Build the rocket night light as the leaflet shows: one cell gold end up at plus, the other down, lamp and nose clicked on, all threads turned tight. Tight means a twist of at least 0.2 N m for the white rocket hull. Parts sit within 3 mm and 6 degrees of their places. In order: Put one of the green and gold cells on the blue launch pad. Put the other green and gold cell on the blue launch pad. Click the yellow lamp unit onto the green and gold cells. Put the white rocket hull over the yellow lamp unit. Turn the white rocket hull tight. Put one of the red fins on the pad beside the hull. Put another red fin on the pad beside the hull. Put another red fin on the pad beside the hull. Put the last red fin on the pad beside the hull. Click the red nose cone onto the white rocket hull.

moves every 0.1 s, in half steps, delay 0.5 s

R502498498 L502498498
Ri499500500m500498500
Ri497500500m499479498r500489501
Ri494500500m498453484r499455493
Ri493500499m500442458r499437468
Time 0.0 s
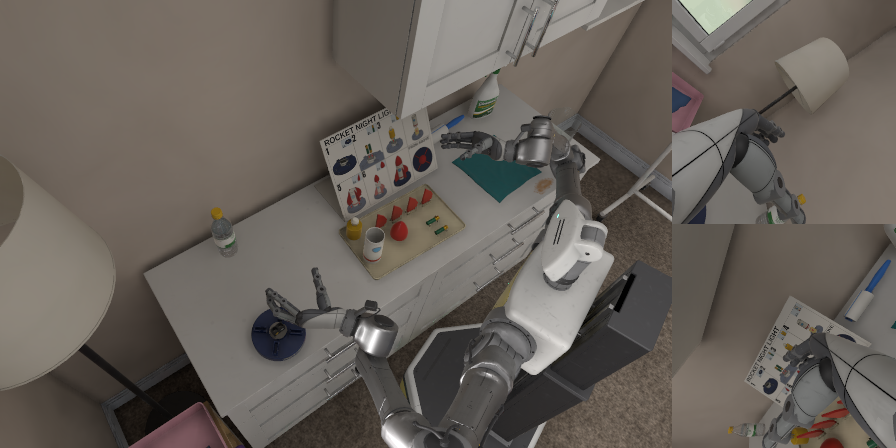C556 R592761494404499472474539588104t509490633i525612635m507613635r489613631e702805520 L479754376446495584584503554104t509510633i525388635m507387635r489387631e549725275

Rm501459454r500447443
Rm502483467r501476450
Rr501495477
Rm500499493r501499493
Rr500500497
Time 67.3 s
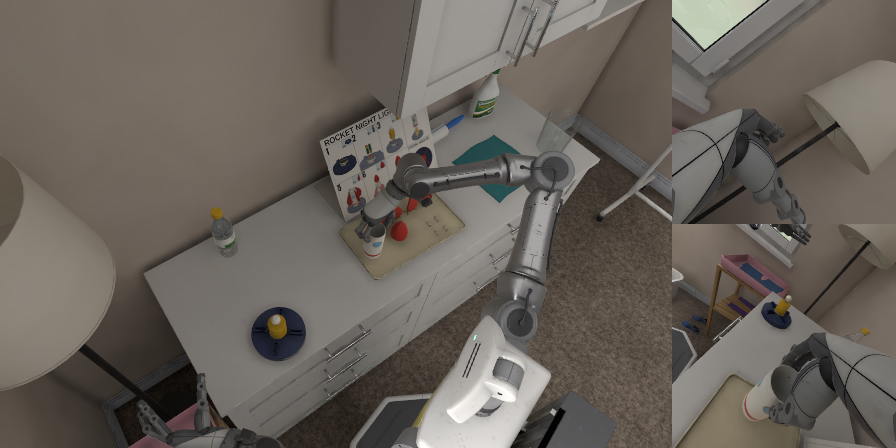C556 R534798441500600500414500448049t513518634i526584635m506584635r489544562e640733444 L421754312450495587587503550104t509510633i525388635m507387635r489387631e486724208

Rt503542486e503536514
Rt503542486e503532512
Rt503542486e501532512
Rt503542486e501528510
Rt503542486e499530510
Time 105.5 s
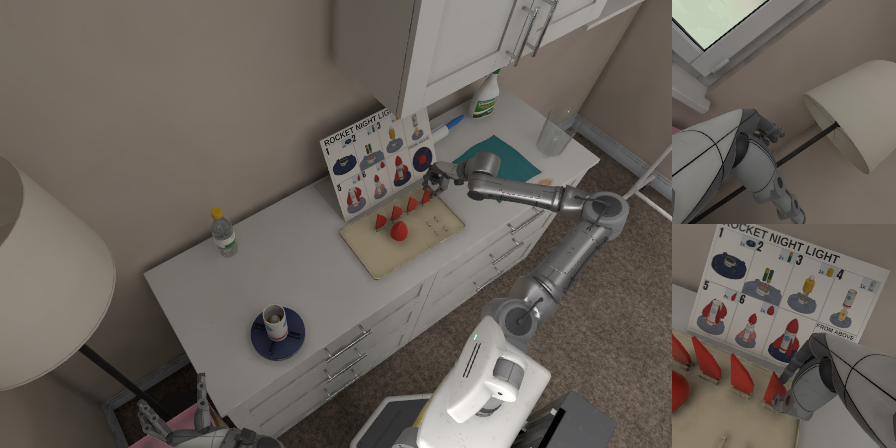C556 R583816495473595486445497583006t516534634i517566636m507547580r489543572e678751426 L421754312450495587587503550104t509510633i525388635m507387635r489387631e486724208

Rt500501500i500496499
Rt501512496i502486495m500500498r500500498
Rt503525489i505475488m500500496r500500497
R500490498t504534483i507467481r500500497
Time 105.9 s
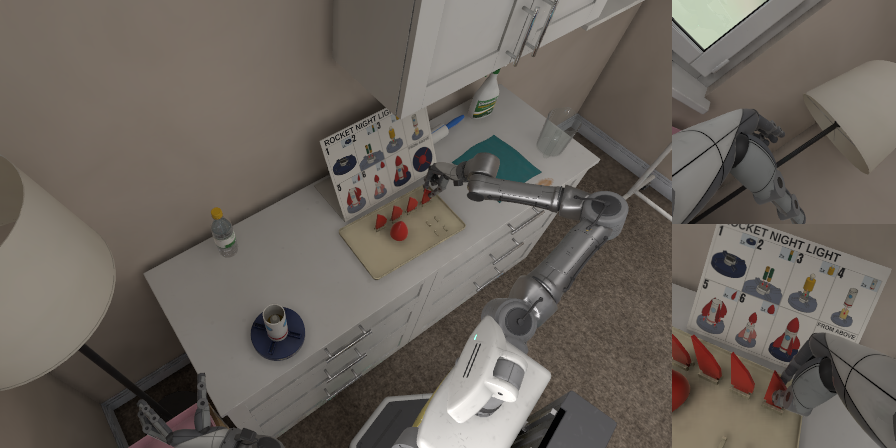C556 R583816495473595486445497583000t517539634i518560636m507547580r489543572e678751426 L421754312450495587587503550104t509510633i525388635m507387635r489387631e486724208

R500480498t504533483m500500497r500500497
R502468498t504533484i507467482m500500497r500500497
R502462498t504533484i507467481m500500497r500500497
R502464498t504533484m500500497r500500497
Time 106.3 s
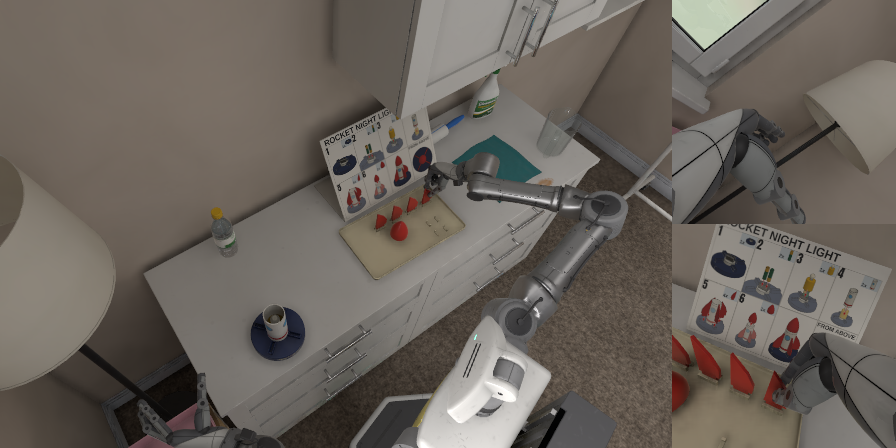C556 R583817495473595486445497583000t517540634i518557636m507547579r489543571e678751426 L421754312450495587587503550104t509510633i525388635m507387635r489387631e486724208

R500474498t504533484m500500497r500501497
R500486500t504533484m500500497r500501497
Rt504533484m500500497r500501497
Rt504533484m500500497
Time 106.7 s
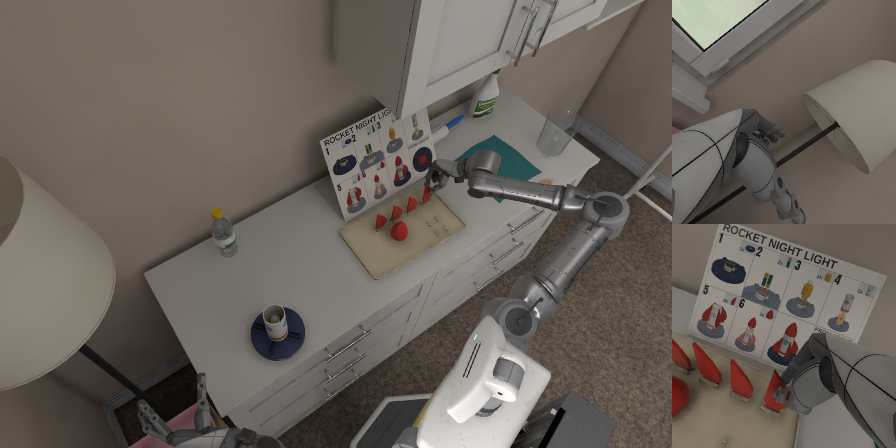C556 R583812495473595486445497583000t517541634i518557636m507547575r489543567e679751425 L421754312450495587587503550104t509510633i525388635m507387635r489387631e486724208

Rt504533484m500501497r500501498
R500496496t504533484
R493488495502500500500t504533484r500502499
R484478498506498497500t504533484
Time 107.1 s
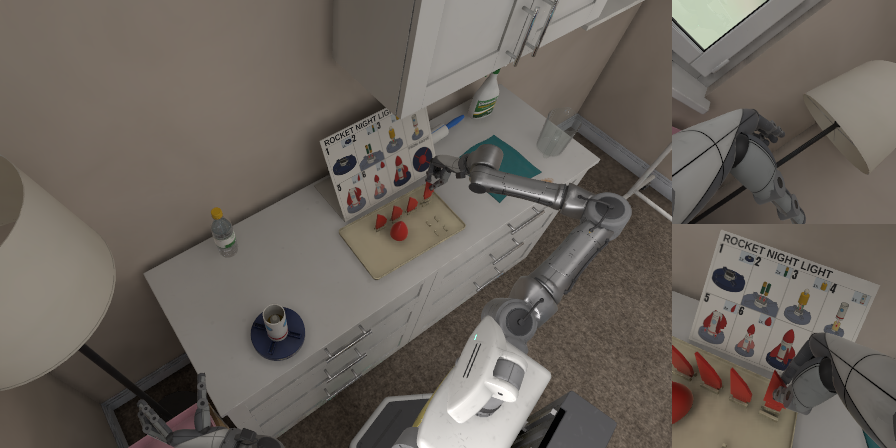C556 R583808495473595486445496583000t517541634i518557635m507547571r489544563e679751425 L421754312450495587587503550104t509510633i525388635m507387635r489387631e486724208

R464468504514494497500t504533484
R443462510521490494500t504533484
R421466512529488491500t504533484
R404476506533488491500t504533484
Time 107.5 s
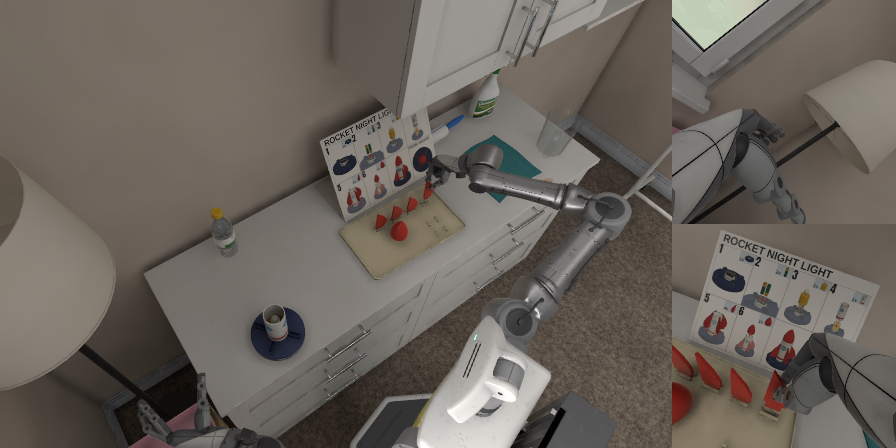C556 R582807495473595486445497583000t517541634i518557635m507548568r489545560e679751425 L421754312450495587587503550104t509510633i525388635m507387635r489387631e486724208

R395482481528486495500t504533484
R395486453520484498500t504533484
R400488432512484501500t504533484
R405492419504484502500t504533484e445478528
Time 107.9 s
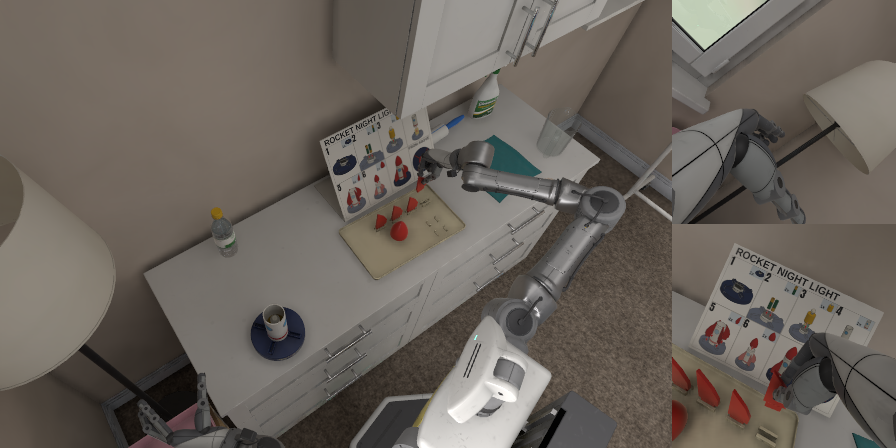C556 R573801497477597496440489580000t517541634i518557635m507548568r489547560e675749428 L421754312450495587587503550104t509510633i525388635m507387635r489387631e486724208

R411492413498484502500t504533484e442476524
R412494411496484502500t503533484e440474522
R416496410494484503500t503533484e438480523
R418496408492484503500t503533484e434482523
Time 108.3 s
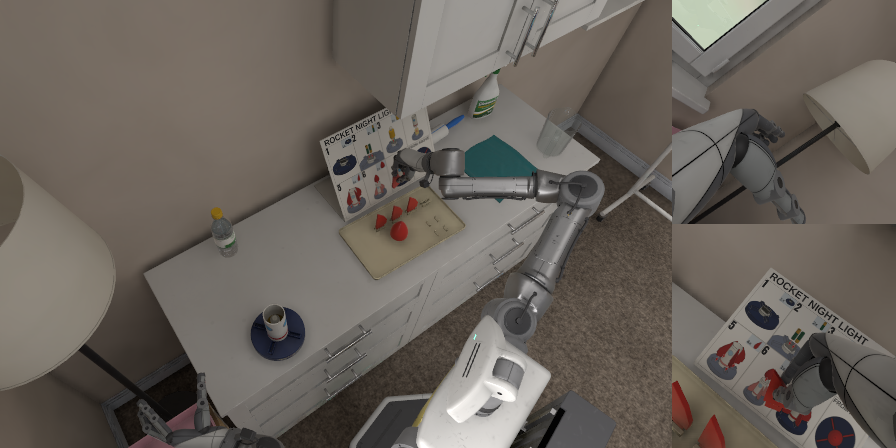C556 R551798492481598511432479570000t517541634i518557635m507549568r489547560e663744437 L421754312450495587587503550104t509510633i525388635m507387635r489387631e486724208

R420498406490484503500t503533484e430482521
R420498406490484503500t503533484e425480518
R422498406490484503500t503533484
R424498405488484503500t503533484
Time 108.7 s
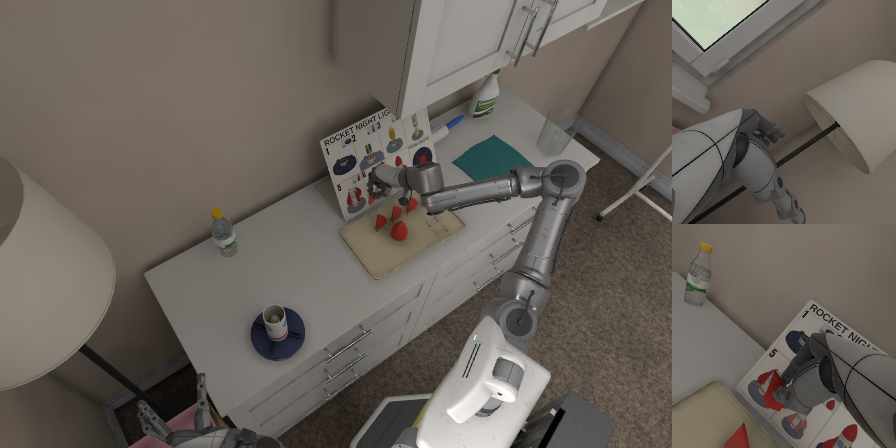C556 R531797474479597508424478562000t517541634i518557635m507549568r489547560e651739442 L421754312450495587587503550104t509510633i525388635m507387635r489387631e486724208

R424496403486484503500t503533484
R426496403486484503500t503533484e414484505
R427496401486484501500t503533484
R429494401484484502500t503533484
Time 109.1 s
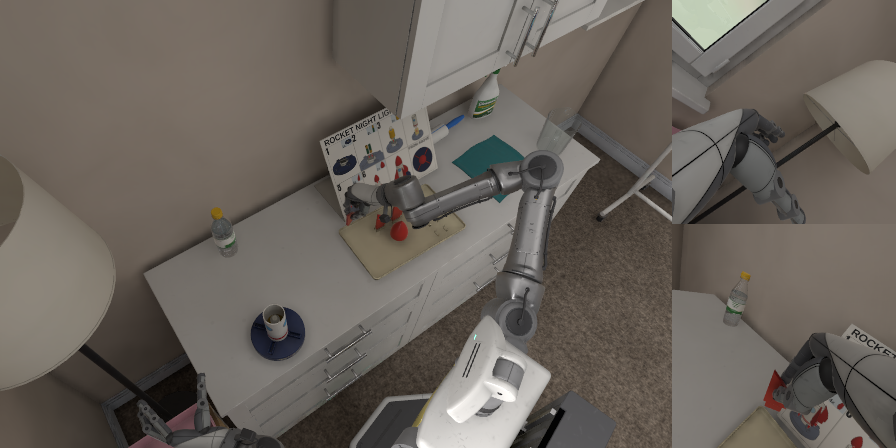C556 R513797454477597499418481554000t517541634i518557635m507549568r489547560e636735446 L421754312450495587587503550104t509510633i525388635m507387635r489387631e486724208

R431494401482484502500t503533484
R433496400482484502500t503533484e411496491
R433500400482486502500t503533484e408498487
R434504402484486502500t503533484e408508485
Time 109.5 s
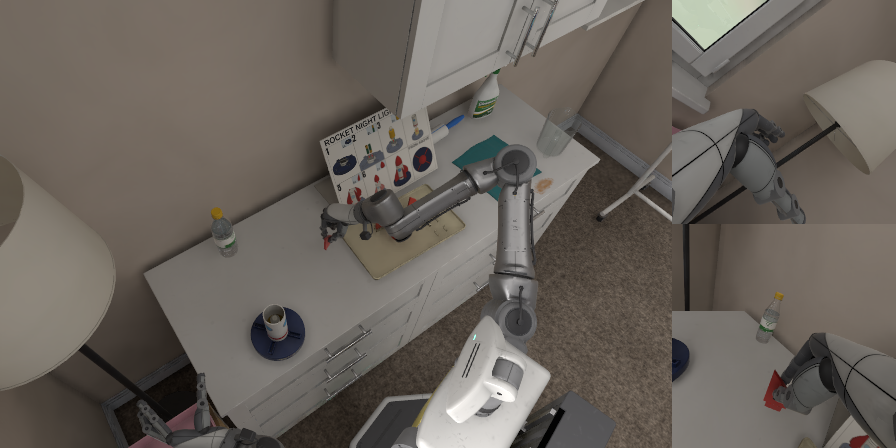C556 R497797432476596487412485546000t517541634i518557635m507549568r489547560e618732448 L421754312450495587587503550104t509510633i525388635m507387635r489387631e486724208

R439516412486486501500t503533484e412520487
R448524427488490501500t503533484
R465530449492494501500t503533484
R481528470496496502500t503533484
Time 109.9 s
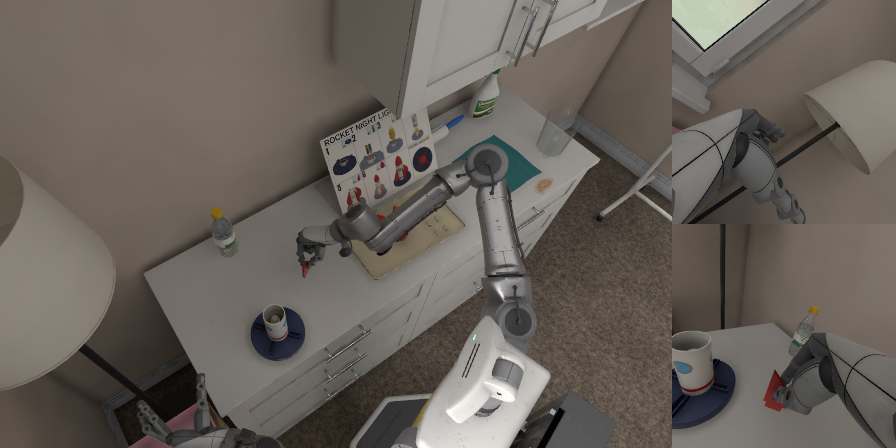C556 R482796410479594473407490536000t517541634i518557635m507549568r489547560e599730447 L421754312450495587587503550104t509510633i525388635m507387635r489387631e486724208

R492522485498498502500t503533484
R499514492t503533484
Rt503533484
Rt503533484
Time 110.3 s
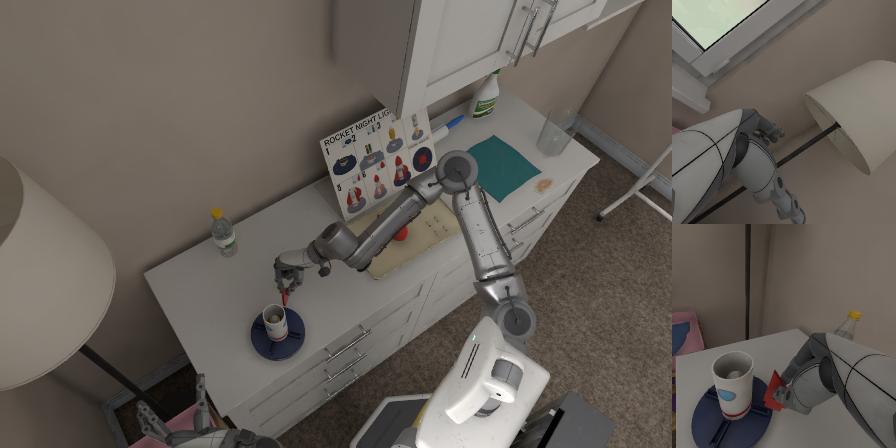C556 R468801391483591462404494529000t517541634i518557635m507549568r489547560e578734444 L420754312450495587587503550104t509510633i525388635m507387635r489387631e487724208

Rt503533484
Rt503533484
Rt503533484
Rt503533484
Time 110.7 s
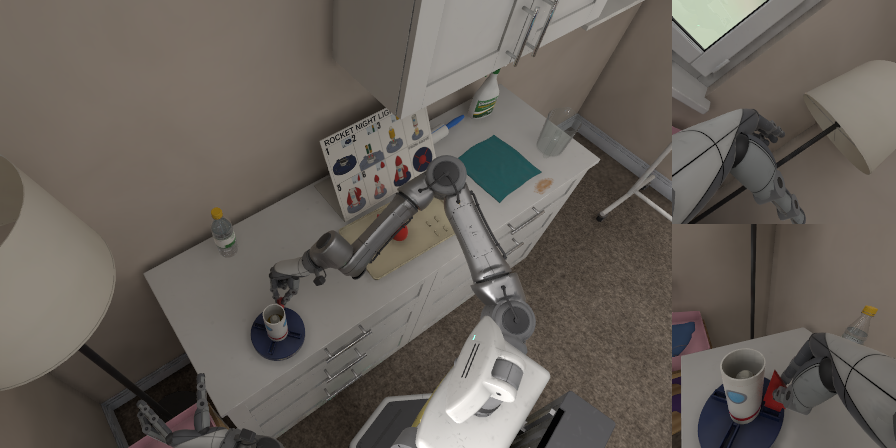C556 R467805388482590461404493528000t517541634i518557635m507549568r489547560e575738444 L421754312450495587587503550104t509510633i525388635m507387635r489387631e487724208

R504498502t503533484
R506500501t503533484
Rt503533484
Rt503533484
Rt503533484
Rt503533484
R502500500t503533484
R502504498t503533484
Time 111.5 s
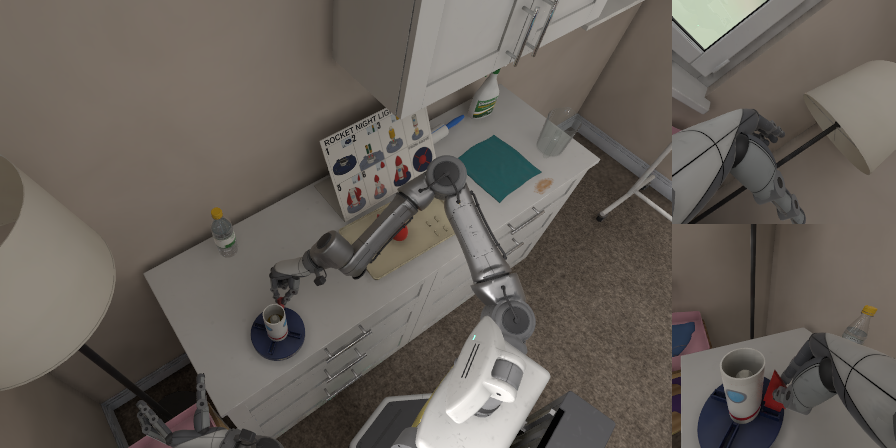C556 R467805389482590461404493528000t517541634i518557635m507549568r489547560e576738445 L421754312450495587587503550104t509510633i525388635m507387635r489387631e487724208

R504508496t503533484
R504508498t503533484
R504508500t503533484
R502508500t503533484
R502506500t503533484
R504504502t503533484
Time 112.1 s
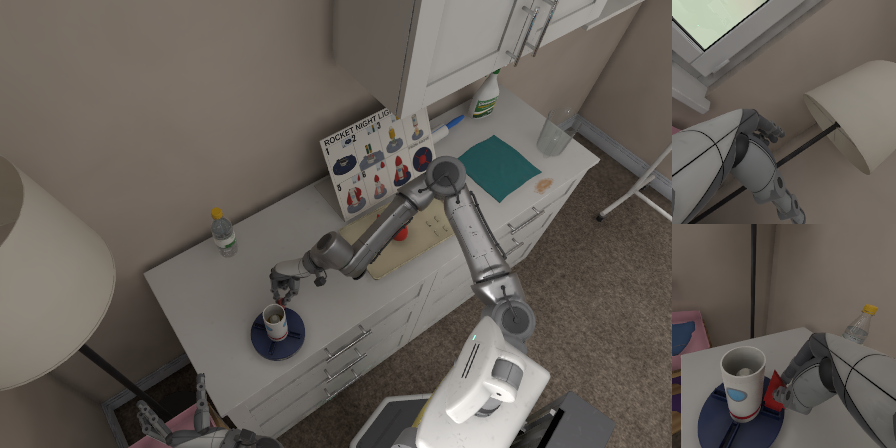C556 R467806388482590461404493528000t517541634i518557635m507549568r489547560e575739445 L421754312450495587587503550104t509510633i525388635m507387635r489387631e487724208

Rt503533484
R504498504t503533484
R502498502t503533484
R502500500504500500500t503533484
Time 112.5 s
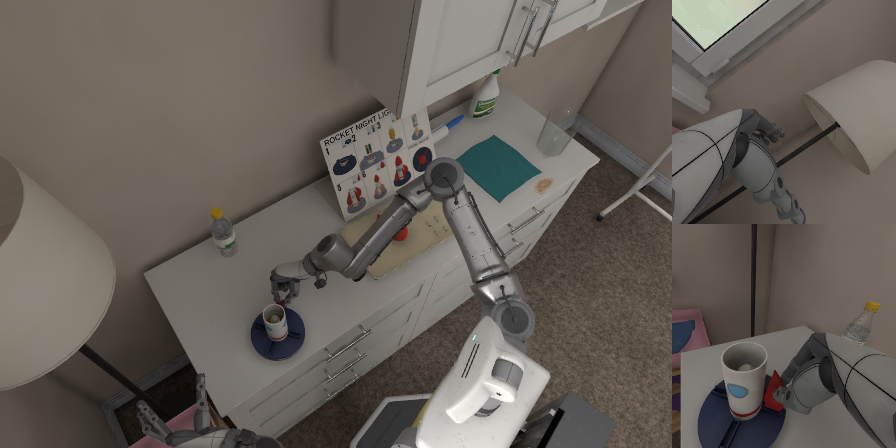C556 R467808388482590461404493528000t517541634i518557635m507549568r489547560e575741446 L421754312450495587587503550104t509510633i525388635m507387635r489387631e487724208

R502502496508500499500t503533484
R501504492510500499500t503533484
R501506492512500499500t503533484
R501506492512500497500t503533484
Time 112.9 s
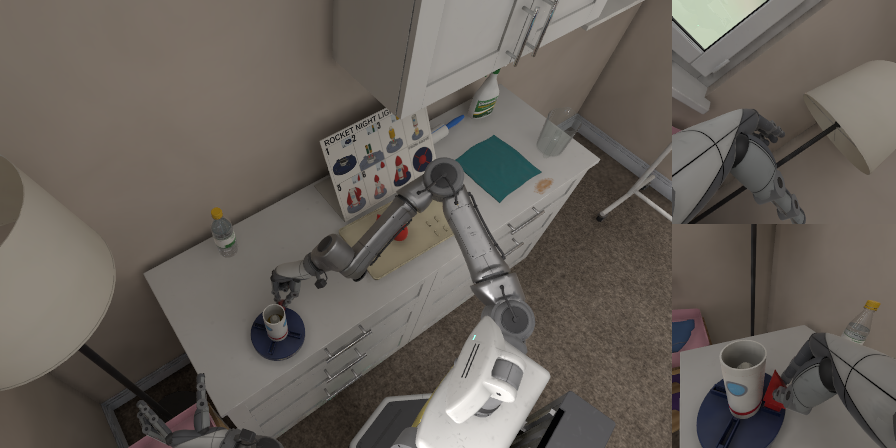C556 R467808388482590461404493528000t517541634i518557635m507549568r489547560e575742446 L421754312450495587587503550104t509510633i525388635m507387635r489387631e487724208

R501506492510500497500t503533484
R501506494508500499500t503533484
R502506498t503533484
R502504500t503533484
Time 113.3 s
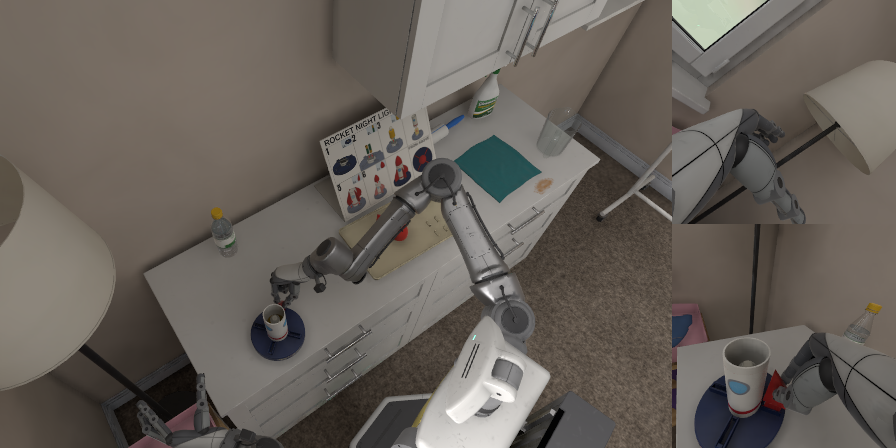C556 R467809388483593466404492528000t517541634i518557635m507548568r489547560e573741445 L421754312450495587587503550104t509510633i525388635m507387635r489387631e487724208

Rt503533484
Rt503533484
Rt503533484
R502498500t503533484
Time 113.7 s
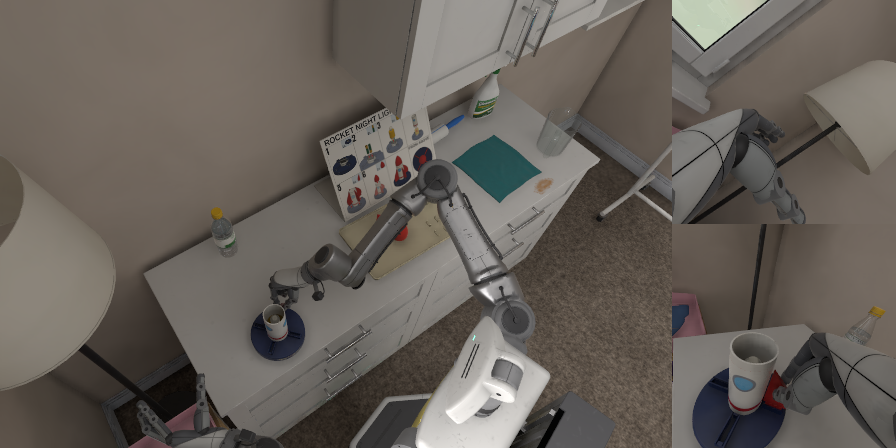C556 R467811386484595473404492527000t517541634i518557635m507548568r489547560e570740443 L421754312450495587587503550104t509510633i525388635m507387635r489387631e487724208

Rt503533484
Rt503533484
Rt503533484
Rt503533484
R502500502t501519493i504480492
R502502502500504500500t500502499i500498499
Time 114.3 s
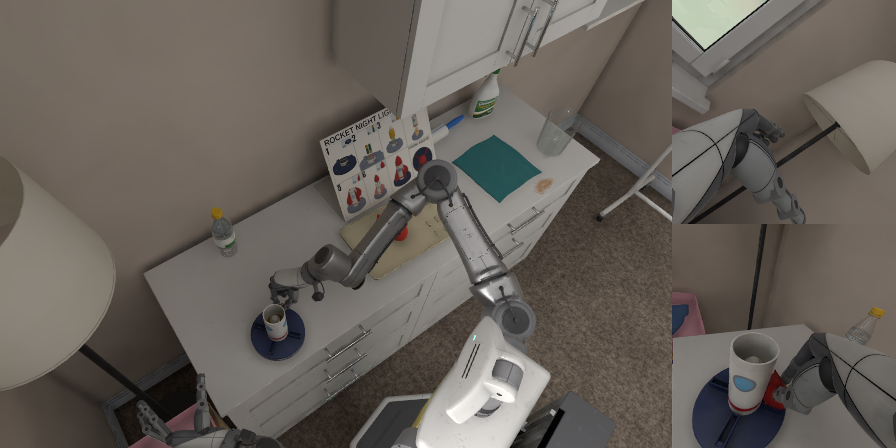C556 R467811386484595473404492527000t517541634i518557635m507549568r489547560e570740443 L421754312450495587587503550104t509510633i525388635m507387635r489387631e486724208

R504504500500506500500t500499500i500501500
hold
Rt500499500
R502500502i500500499
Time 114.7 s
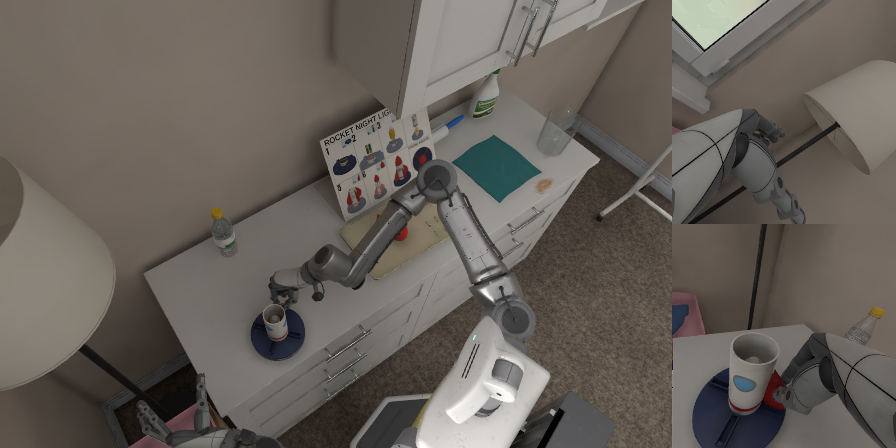C556 R467811386484595473404492527000t517541634i518557635m507548568r489547560e570740443 L421754312450495587587503550104t509510633i525388635m507387635r489387631e487724208

Rt499496499i499504499
Rt499492500i499511499m500499505r500498505
R502498500t498490500i498513500r500497507
Rt499495501i499508501m500499508r500497507
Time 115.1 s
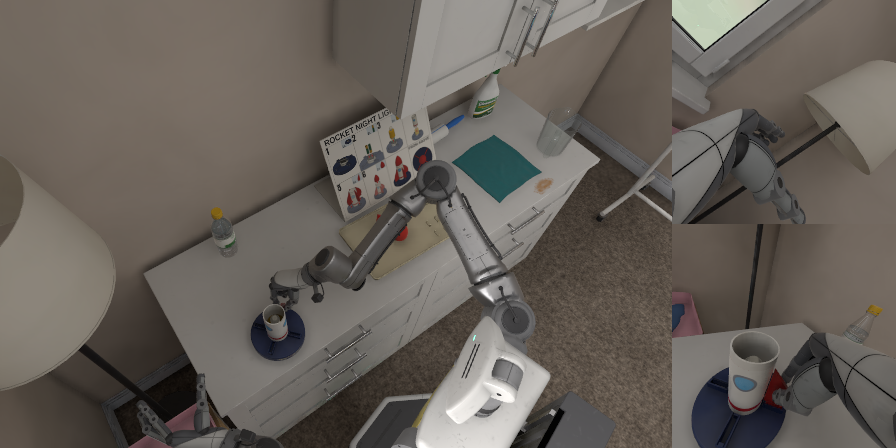C556 R467811386484595473405492530000t517539634i518559636m507548568r489547560e569741443 L420754312450495587587503550104t509510633i525388635m507387635r489387631e486724208

Rt500500501i500502501m500500505r500499506
R504494500t500501500i500500501m500501504
R504488502i500499500m500500502r500500503
R505476506m500500502
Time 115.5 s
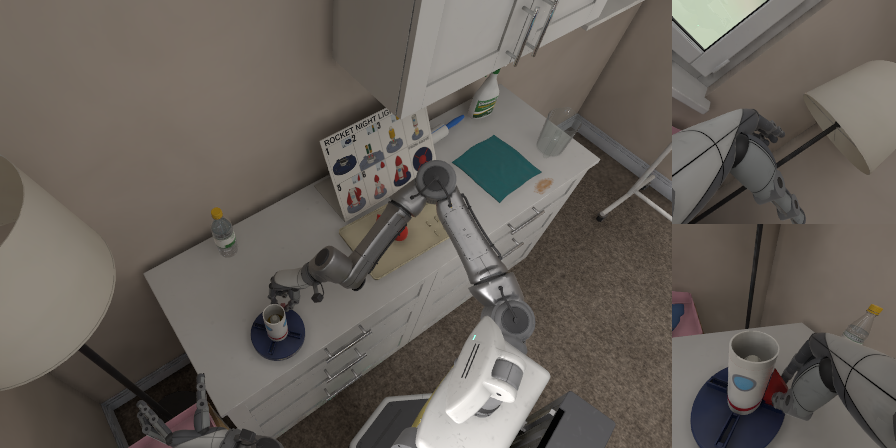C556 R467812386484595473405492530007t516533634i517565635m507548570r489545563e569741443 L421754312450495587587503550104t509510633i525388635m507387635r489387631e487724208

R507462507m500500502
R511454511m500500502
R516448516500502500500m500500502
R523450530502504500500e538456496
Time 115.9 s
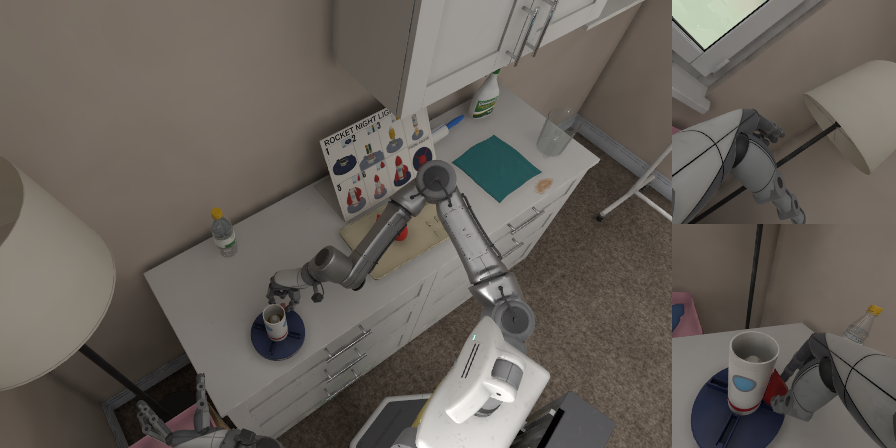C556 R467811386484595473405492530012t515531634i516571636m507548577r489544570e570741443 L421754312450495587587503550104t509510633i525388635m507387635r489387631e487724208

R537454548504508500500e552458501
R550462571506512499500e569470509
R559476588510516501500e580484516
R567488600512518499500e582494518
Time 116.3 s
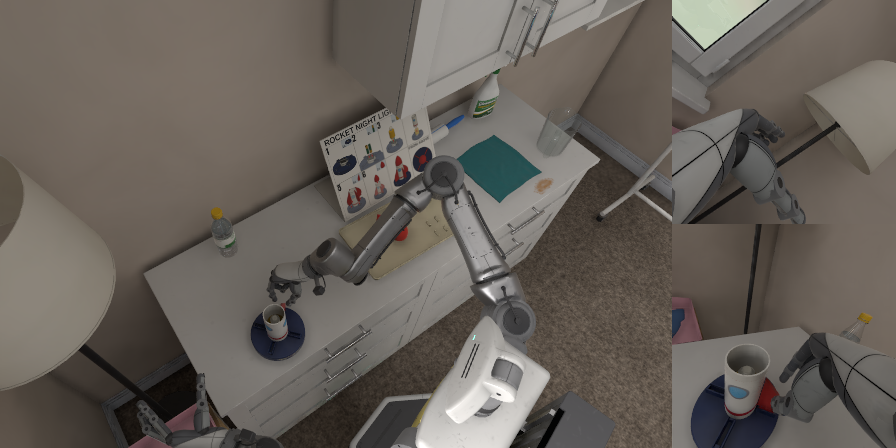C556 R468802389483595473405492530012t515530634i517570636m507547579r489543571e574734442 L421754312450495587587503550104t509510633i525388635m507387635r489387631e487724208

R569494601512518499500e582500516
R569498601510520497500e580504512
R571498601510520497500e581506508
R575498601508518495500e583506505
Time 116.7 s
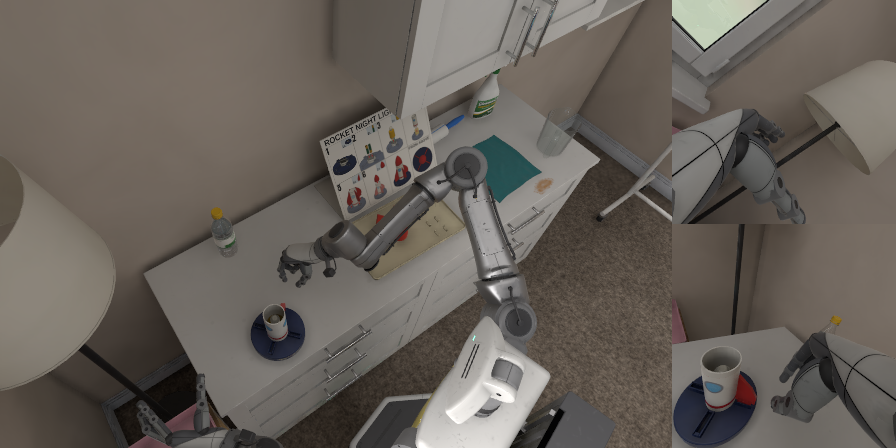C556 R478794403481596479408490538012t515530634i516570636m507547580r489543571e589727444 L421754312450495587587503550104t509510633i525388635m507387635r489387631e487724208

R578498596506518495500e583506501
R582498594506518495500e582508497
R586498592506518495500
R588498587503516494500
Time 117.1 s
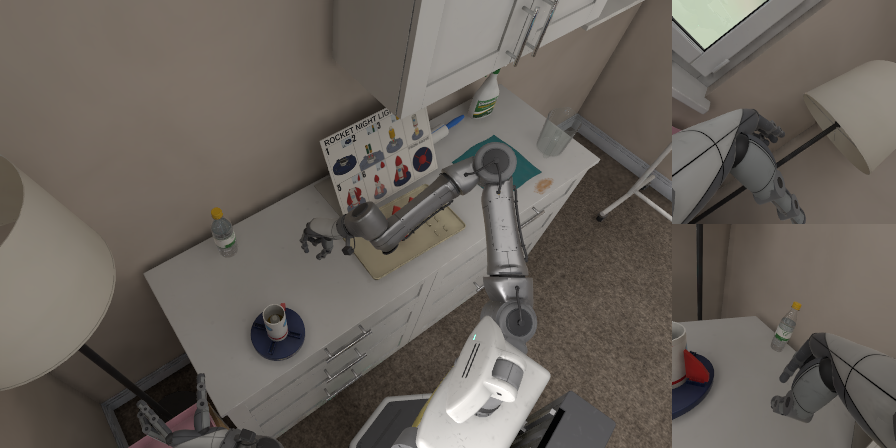C556 R490794423480597488413488548012t515530634i516570636m507547580r489543571e603728447 L421754312450495587587503550104t509510633i525388635m507387635r489387631e486724208

R591502583501516494500
R595504581502518496500
R600504576500518496500
R604504570500516496500
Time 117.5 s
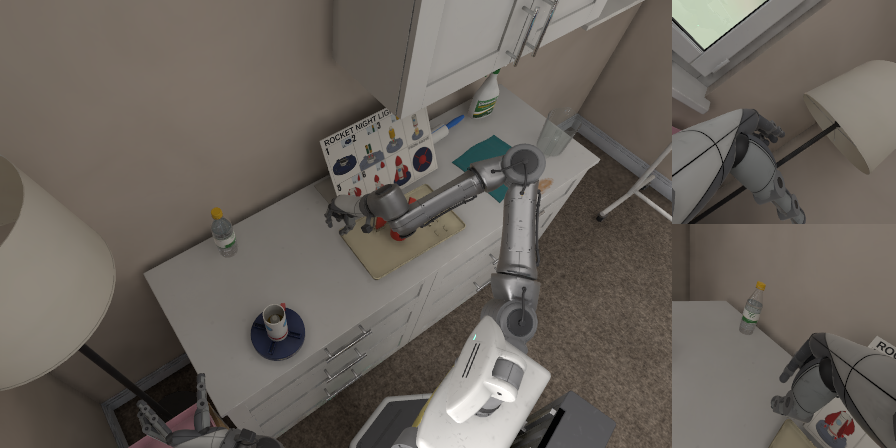C556 R507793444481598494420488559012t515530634i516570636m507547580r489543571e622729447 L421754312451495587587503550104t509510633i525388635m507387635r489387631e486724208

R607504563498516496500
R608504557496518496500
R610504555496516496500
R608512551496516496500
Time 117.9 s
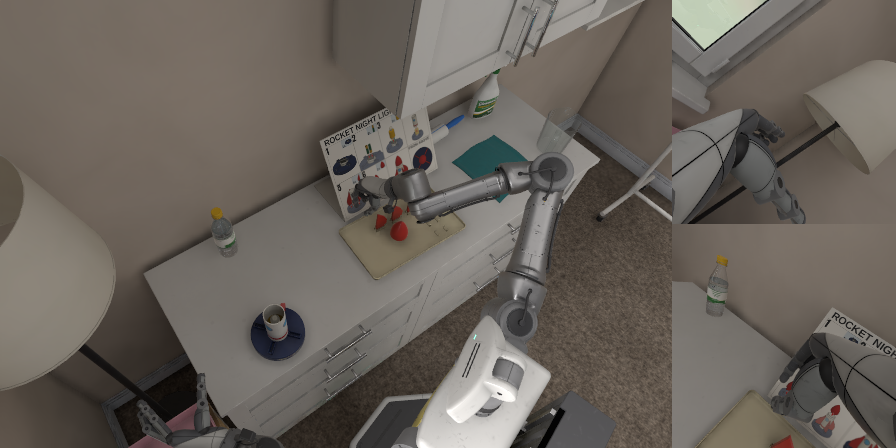C556 R527794462483599497428490568012t515530634i516570636m507547580r489543571e641734444 L421754312451495587587503550104t509510633i525388635m507387635r489387631e486724208

R599522546496516496500
R581528540498512496500
R553526529498508498500e523518486
R528518515
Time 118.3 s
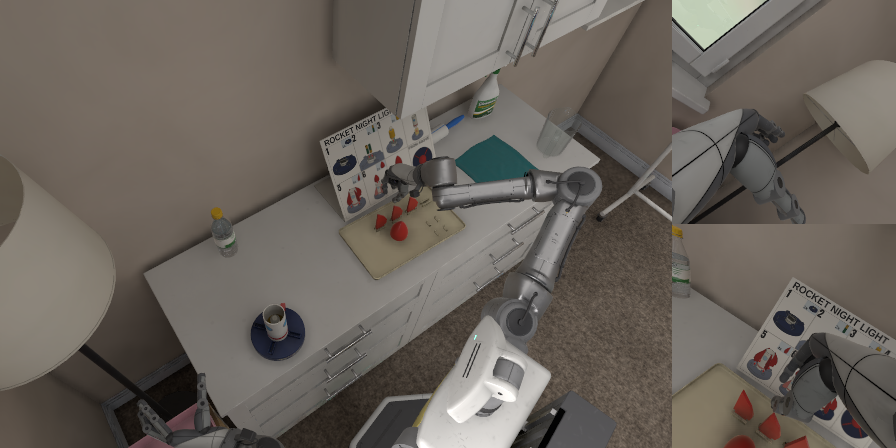C556 R550795476485599496436493577012t515530634i516570636m507547580r489543571e659741438 L421754312451495587587503550104t509510633i525388635m507387635r489387631e486724208

R511506505
R504500500502502498500
hold
R500498498500500500500
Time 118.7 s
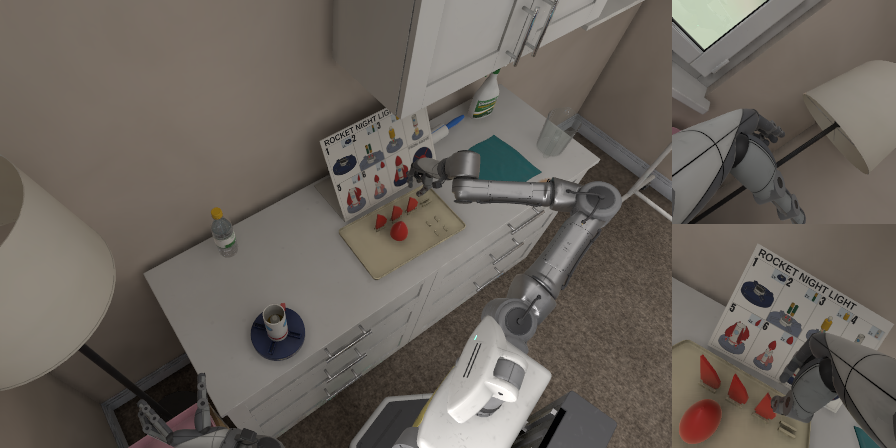C556 R569800485486599495444496583012t515530634i516570636m507547580r489543571e672746430 L421754312450495587587503550104t509510633i525388635m507387635r489387631e486724208

hold
hold
hold
hold
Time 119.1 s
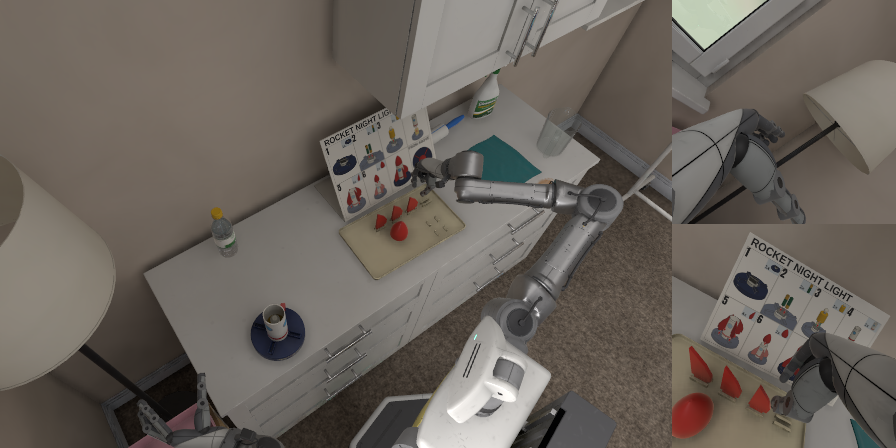C556 R571802487486599495445496584012t515530634i516570636m507547580r489543571e674748429 L421754312450495587587503550104t509510633i525388635m507387635r489387631e486724208

R500498496
R499498494
hold
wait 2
R500510500
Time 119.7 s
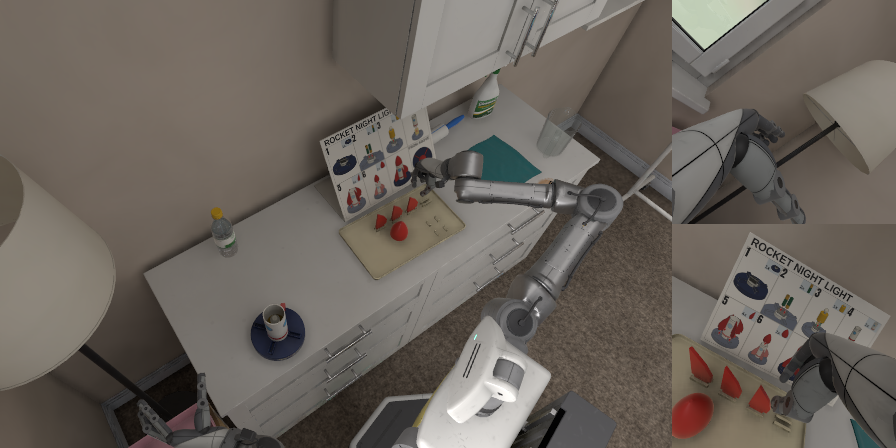C556 R571802487486599495445497584012t515530634i516570636m507547580r489543571e673748429 L421754312450495587587503550104t509510633i525388635m507387635r489387631e486724208

R498524498
R496538498
R494548497
R494546497
R496538496t500501500i500497500
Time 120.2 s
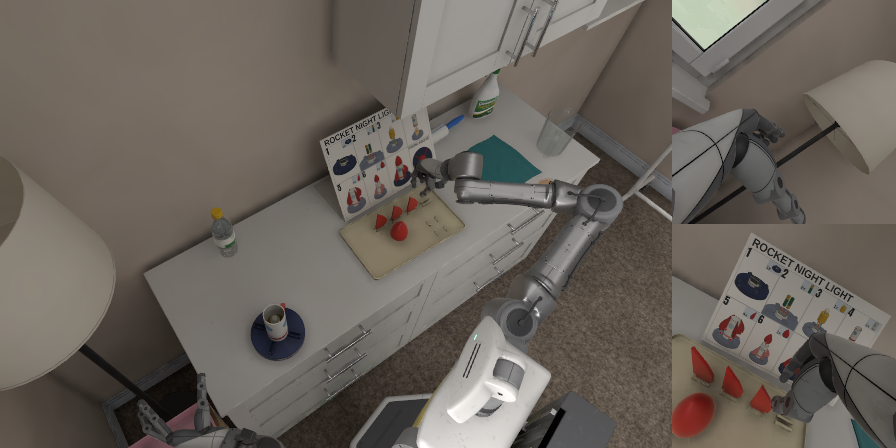C556 R571802486486599495445497584012t515530634i516570636m507547580r489543571e673748430 L421754312450495587587503550104t509510633i525388635m507387635r489387631e486724208

R498524496t501504500i501494500
R500514498i501494500
Rt501504501i501494500
Rt500503501i500494500
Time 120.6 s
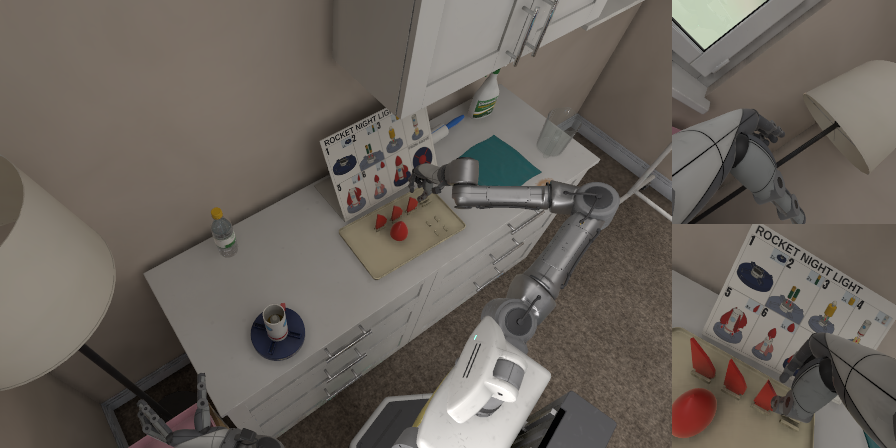C556 R570810486486599495445497584012t515530634i516570636m507547580r489543571e672748431 L421754312450495587587503550104t509510633i525388635m507387635r489387631e486724208

Rt501504500i500494500
R500498500t501506500i500493500
Rt501506499
Rt500503500
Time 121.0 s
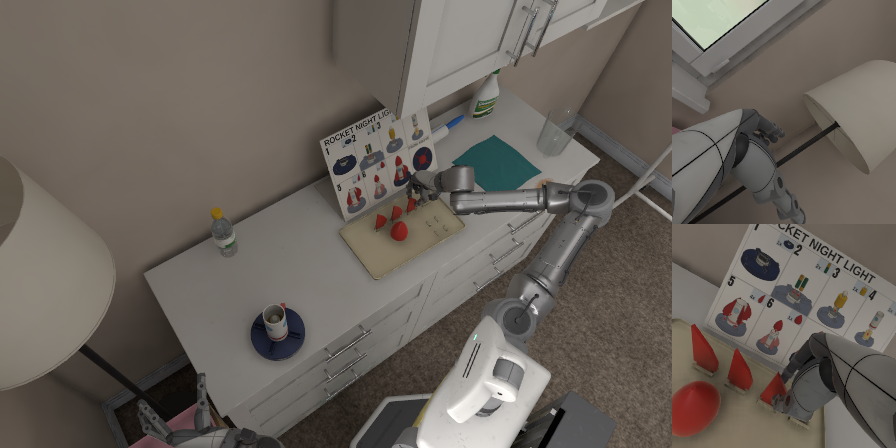C556 R569816486486599495445497584006t516533634i517565636m507547580r489543571e670747432 L421754312450495587587503550104t509510633i525388635m507387635r489387631e486724208

Rt501512496i502486495m500500499r500500499
Rt503525489i505474487m500500496r500500497
R500490498t504535483i507465480
R500480498t504534483i507467481m500500497r500500497
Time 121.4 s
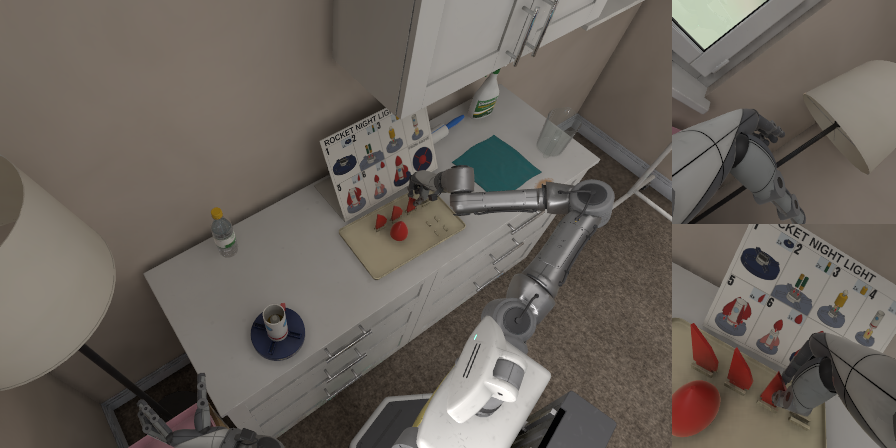C556 R569817486486599495445497584000t516538635i517559636m507547580r489543571e670747432 L421754312450495587587503550104t509510633i525388635m507387635r489387631e486724208

R502468498t504534483i507466481m500500497r500500497
R502462498t504534483m500500497r500500497
R502466498t504533484m500500497r500500497
R500474500t504533484m500500497r500501497
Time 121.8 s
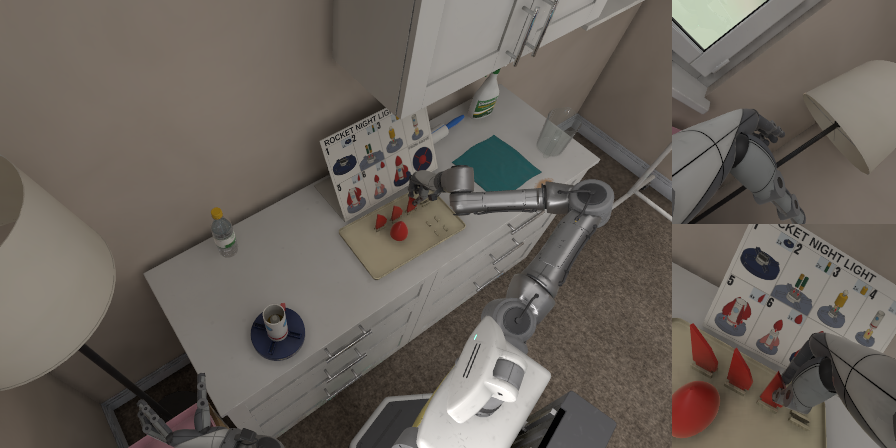C556 R569817486486599495445497584000t517540634i518556636m507547578r489543570e670747432 L421754312450495587587503550104t509510633i525388635m507387635r489387631e486724208

R500486500t504533484m500500497r500501497
Rt504533484m500500497r500501497
R502498498t504533484m500500497r500501498
Rt504533484m500501498r500501498
